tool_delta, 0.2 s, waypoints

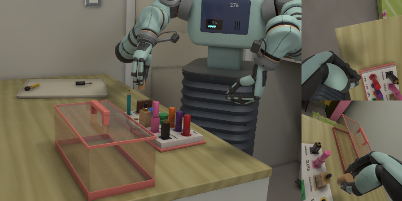R -19 236 1062, 0 100 0, -42 0 -91, 16, tips 13 24 104, 20 53 105, 5 53 105. L 216 238 914, -79 47 40, -42 -88 21, 0, tips 10 -34 103, 18 -38 104, 3 -42 105. Base. Camera 1195, 1 27 96, 100 -4 0

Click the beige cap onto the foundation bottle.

R520512519499501495485t500505499i500497500m500498499 L500500500500500500500t501498499i501498500m500501499 B500500500
